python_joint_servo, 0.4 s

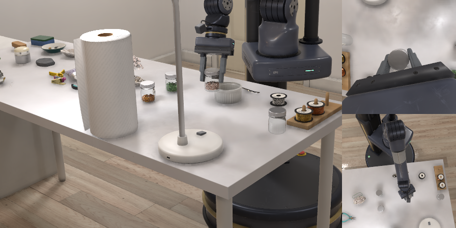R joints 39 32 100 14 27 152, 447 -284 101, 36 -15 -92, -38 -93 0, 47. Torso joints 414. Camera 2070 -439 636, -93 1 -37, 4 100 -5
arm.servo_j([0.685, 0.556, 1.747, 0.249, 0.468, 2.645])
arm.gripper.move(0.047)
torso.move(0.414)

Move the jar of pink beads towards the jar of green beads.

arm.servo_j([0.857, 0.398, 1.959, 0.274, 0.415, 2.607])
arm.gripper.move(0.035)
